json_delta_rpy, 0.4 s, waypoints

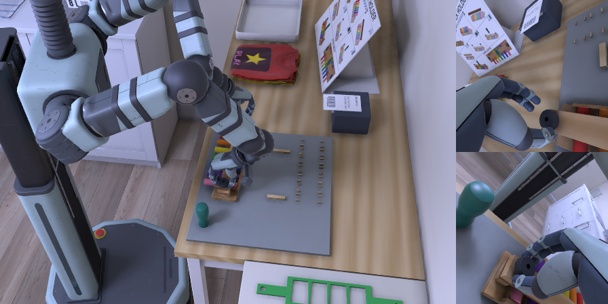R 411 -134 851, 0 3 -100, -88 47 1, 20, tips 13 22 104, 20 56 105, 5 54 104, -8 36 46. L 486 105 876, -1 0 -100, -84 -54 1, 35, tips 13 -15 104, 20 -63 106, 5 -63 105, -8 -34 55. Base. Camera 379 -1062 1908, 4 70 -71, 100 -9 -4

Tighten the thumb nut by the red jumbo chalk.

{"right": {"position": {"x": -0.2, "y": -0.1, "z": -4.1}, "rotation": {"roll": -0.1, "pitch": 0.1, "yaw": 0.0}, "grip": 0.07, "thumb": {"thumb_x": 0.9, "thumb_y": 17.4, "thumb_z": -5.0}, "index": {"index_x": -1.3, "index_y": -7.1, "index_z": -1.8}, "middle": {"middle_x": 0.0, "middle_y": -5.9, "middle_z": -1.9}, "ring": {"ring_x": 0.0, "ring_y": -0.8, "ring_z": 0.7}}, "left": {"position": {"x": 0.8, "y": 0.4, "z": -17.7}, "grip": 0.39, "thumb": {"thumb_x": 0.0, "thumb_y": -1.8, "thumb_z": -0.1}, "index": {"index_x": 0.0, "index_y": 1.7, "index_z": -0.1}, "middle": {"middle_x": 0.0, "middle_y": 2.0, "middle_z": -0.5}, "ring": {"ring_x": -0.3, "ring_y": 0.0, "ring_z": 0.2}}, "base": {"forward": 0.0, "left": 0.1, "turn_left": 0.0}}
